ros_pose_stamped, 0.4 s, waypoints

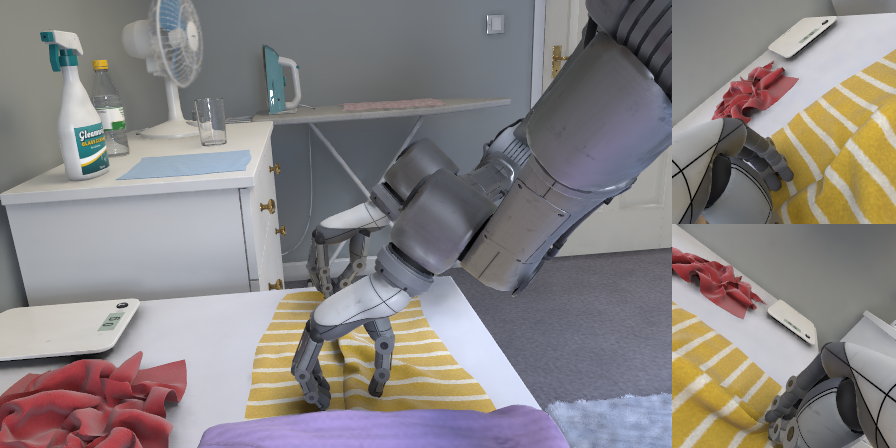R 656 -137 225, 21 1 -98, 98 -2 21, 0, tips 18 45 133, 26 56 136, 9 57 136, -11 52 132. L 651 104 209, 0 0 -100, -100 4 0, 43, tips 14 -21 134, 25 -81 135, 7 -80 135, -12 -80 131. Base. Camera 677 683 581, -4 -96 -29, -100 6 -6
right_pose: {position: {x: 0.6560, y: -0.1372, z: 0.2249}, orientation: {x: 0.709, y: 0.698, z: 0.078, w: 0.071}}
right_gripper: {position: 0.0000}
right_thumb: {thumb_x: 0.0177, thumb_y: 0.0452, thumb_z: 0.1331}
right_index: {index_x: 0.0263, index_y: 0.0562, index_z: 0.1362}
right_middle: {middle_x: 0.0093, middle_y: 0.0566, middle_z: 0.1363}
right_ring: {ring_x: -0.0110, ring_y: 0.0517, ring_z: 0.1318}
left_pose: {position: {x: 0.6511, y: 0.1039, z: 0.2090}, orientation: {x: -0.692, y: 0.722, z: -0.002, w: 0.001}}
left_gripper: {position: 0.0431}
left_thumb: {thumb_x: 0.0137, thumb_y: -0.0209, thumb_z: 0.1341}
left_index: {index_x: 0.0249, index_y: -0.0808, index_z: 0.1355}
left_middle: {middle_x: 0.0066, middle_y: -0.0797, middle_z: 0.1351}
left_ring: {ring_x: -0.0115, ring_y: -0.0804, ring_z: 0.1313}
base: {forward: 0.0000, left: 0.0000, turn_left: 0.000}

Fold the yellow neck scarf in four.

right_pose: {position: {x: 0.6566, y: -0.1371, z: 0.2251}, orientation: {x: 0.709, y: 0.698, z: 0.078, w: 0.071}}
right_thumb: {thumb_x: 0.0228, thumb_y: 0.0826, thumb_z: 0.1119}
right_index: {index_x: 0.0189, index_y: 0.0317, index_z: 0.1230}
right_middle: {middle_x: 0.0058, middle_y: 0.0433, middle_z: 0.1284}
right_ring: {ring_x: -0.0110, ring_y: 0.0522, ring_z: 0.1318}
left_pose: {position: {x: 0.6439, y: 0.1048, z: 0.2070}, orientation: {x: -0.692, y: 0.722, z: 0.001, w: 0.000}}
left_gripper: {position: 0.0296}
left_thumb: {thumb_x: 0.0151, thumb_y: -0.0275, thumb_z: 0.1341}
left_index: {index_x: 0.0249, index_y: -0.0733, index_z: 0.1355}
left_middle: {middle_x: 0.0066, middle_y: -0.0715, middle_z: 0.1351}
left_ring: {ring_x: -0.0115, ring_y: -0.0719, ring_z: 0.1313}
